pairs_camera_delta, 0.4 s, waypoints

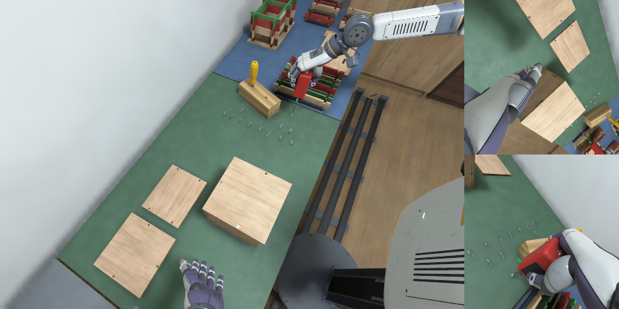R 254 -254 790, 2 48 88, -100 -7 6, 35, tips 22 23 124, 20 75 126, 4 71 125, -13 66 122, -27 68 110. L -36 196 470, 34 -68 65, 35 -54 -76, 31, tips 56 -103 74, 27 -145 95, 4 -154 102, -18 -145 97, -40 -123 85. Base. Camera 773, -3 -47 -88

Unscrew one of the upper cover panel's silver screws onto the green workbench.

R: position x=-8 y=+13 z=-3 rotation rx=+0.2 ry=+0.0 rz=+0.0 grip=-15 thumb thumb_x=+0 thumb_y=+38 thumb_z=-16 index index_x=+0 index_y=-26 index_z=-7 middle middle_x=+1 middle_y=-12 middle_z=-5 ring ring_x=+0 ring_y=+0 ring_z=+0 little little_x=+0 little_y=+0 little_z=+0 | L: position x=+0 y=+1 z=+0 grip=-1 thumb thumb_x=+0 thumb_y=+0 thumb_z=+0 index index_x=+0 index_y=+0 index_z=+1 middle middle_x=+0 middle_y=+1 middle_z=+1 ring ring_x=+0 ring_y=+0 ring_z=+0 little little_x=+0 little_y=-1 little_z=-1 | base forward=+0 left=+0 turn_left=+0.0
